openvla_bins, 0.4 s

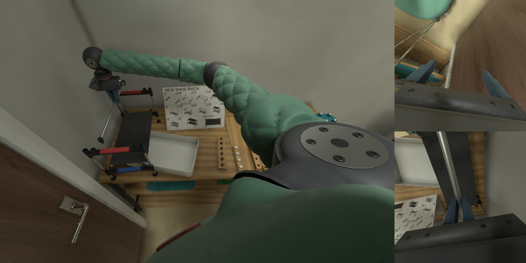R -412 -158 777, 0 66 75, -99 8 -7, 11. L -298 756 613, -26 24 94, -90 30 -32, 110. Base. Head -38 50. Camera 1653, 0 -64 -77

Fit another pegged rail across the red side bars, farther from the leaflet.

81 141 139 128 128 127 0 127 128 128 128 128 128 255 128 128 128 128 128
